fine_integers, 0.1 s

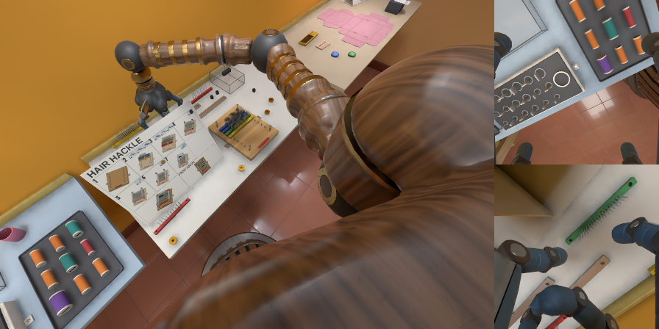R 744 -59 146, -1 0 -100, 98 21 -1, 0, tips 0 -30 179, 70 0 179, 0 -26 114, -70 0 179. L 413 622 336, 0 0 -100, 50 -87 0, 195, tips 0 110 179, 110 0 179, 0 -110 179, -110 0 179. Base. Camera 90 -33 766, 40 -27 -88, -56 -83 0
74407,-5859,14588,-19752,-24398,109,0,0,-2978,17852,6989,-14,17875,3,-2591,11353,-6991,-14,17918,41343,62164,33562,30321,8107,-1,19540,0,10974,17883,10976,-2,17882,0,-10981,17880,-10982,0,17880,0,0,0

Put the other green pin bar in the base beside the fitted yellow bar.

73190,-1451,13607,-19853,-24306,-4,0,0,-2978,17849,7011,-15,17954,3,-2597,11326,-7019,-14,17934,41323,62147,33562,30317,8104,3,19540,0,10974,17883,10976,-2,17882,0,-10981,17880,-10982,0,17880,-5,-18,-2
